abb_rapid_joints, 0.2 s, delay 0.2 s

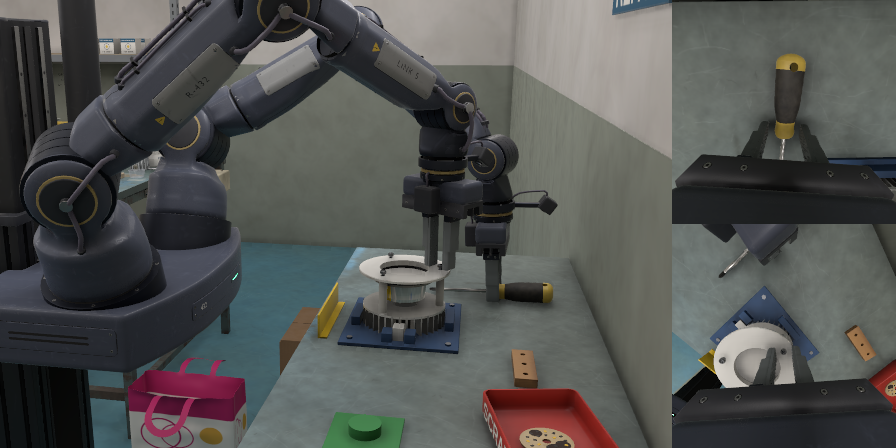R joints -20 53 13 79 -32 63 -8, 510 19 108, 0 0 -100, 82 -58 0, 22. L joints 1 58 5 74 -32 51 17, 596 170 15, 6 -1 -100, -11 -99 0, 44. Torso joints 504. Base. Camera 543 -1013 415, -17 95 -24, 98 18 0
T_ROB_R: MoveAbsJ [-19.8,53.5,12.9,78.8,-32.1,62.5,-7.7], vmax, fine, tool0;
T_ROB_R: g_MoveTo 21.7;
T_ROB_L: MoveAbsJ [0.6,57.8,5.5,73.5,-32.4,50.5,16.7], vmax, fine, tool0;
T_ROB_L: g_MoveTo 44.0;
Set_torso [504.2];
Set_base [0.0,0.0,0.0];

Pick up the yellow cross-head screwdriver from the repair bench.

T_ROB_R: MoveAbsJ [-17.6,44.3,18.3,83.4,-37.5,65.9,-24.0], vmax, fine, tool0;
T_ROB_R: g_MoveTo 55.7;
T_ROB_L: MoveAbsJ [0.7,58.1,5.4,73.3,-32.4,50.5,16.7], vmax, fine, tool0;
T_ROB_L: g_MoveTo 0.0;
Set_torso [505.4];
